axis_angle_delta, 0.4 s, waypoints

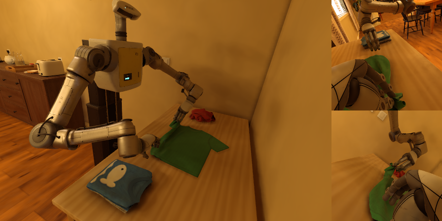R 396 -209 809, 2 41 -91, 1 91 41, 54, tips 13 15 134, 25 86 136, 6 86 135, -12 87 132. L 408 126 858, -34 0 -94, -5 100 2, 0, tips 19 -50 131, 27 -62 136, 5 -58 134, -12 -54 131. Base. Camera 715 -770 1313, -37 84 -39, 90 43 8

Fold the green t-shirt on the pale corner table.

right position: -0.3 3.0 0.0; rotation: -0.77 -0.05 0.63 10.7; gripper: 5.6; thumb: 0.0 0.0 0.0; index: 0.0 0.1 0.0; middle: 0.0 0.0 0.0; ring: 0.0 0.0 0.0
left position: 0.0 0.0 0.0; rotation: -0.99 0.09 -0.06 0.1; thumb: 0.4 -3.3 -2.1; index: -0.6 2.6 -1.2; middle: 0.0 0.9 -0.5
base: 0.0 0.0 0.0
